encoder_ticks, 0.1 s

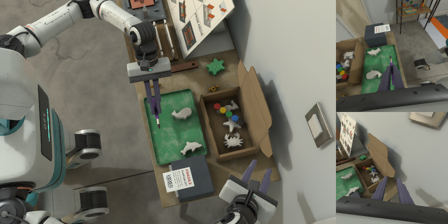R joints 88 34 -49 52 -88 78 -34, 710 -226 1001, 50 58 -64, 75 -66 -1, 34. L joints 74 40 -59 103 -79 80 -29, 460 45 879, 1 -62 -78, -100 -2 0, 10. Torso joints 201. Base. Camera 439 -408 2033, 5 35 -93, 99 -17 -1
3049,2440,1487,2644,1043,2934,1662,34,2892,2504,1381,3215,1153,2953,1715,10,201,0,0,2048

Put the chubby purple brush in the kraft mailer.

3049,2440,1487,2643,1043,2934,1661,34,2938,2463,1373,3170,1112,2945,1808,7,201,0,0,2048
